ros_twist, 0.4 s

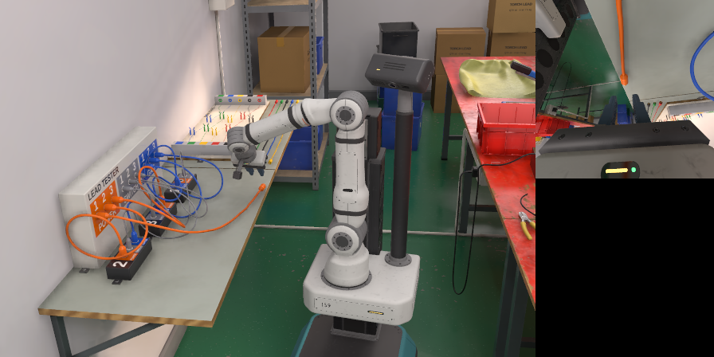R -93 -346 92, -64 0 -77, 0 -100 0, 27. Base. Camera 1663 315 897, -86 -31 -41, -31 95 -5

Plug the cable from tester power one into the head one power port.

twist: {linear: {x: -0.002, y: 0.002, z: -0.035}, angular: {x: 0.00, y: 0.00, z: 0.00}}
gripper: {position: 0.027}
cmd_vel: {linear: {x: 0.000, y: 0.000}, angular: {z: 0.000}}
